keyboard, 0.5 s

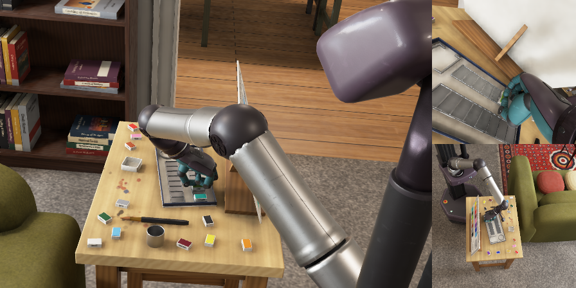R 23 810 1108, 0 100 1, 98 0 17, 0, tips 18 38 102, 19 55 103, 6 43 67, -10 40 60, -21 40 54. Base. Camera 818, 4 52 85, 100 -9 0

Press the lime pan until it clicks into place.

> d7 r22 s45 z13 thumb 0 -9 2 index -1 8 1 middle 0 -1 6 ring 0 0 5 little 0 -1 6
